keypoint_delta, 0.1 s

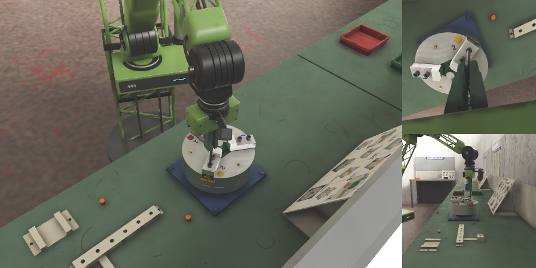R 40 641 573, 0 100 0, -85 0 -52, 5. Base. Camera 838, 2 72 70, 100 -2 0

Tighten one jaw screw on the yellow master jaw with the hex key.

R500500500489500502507500497 B500500500
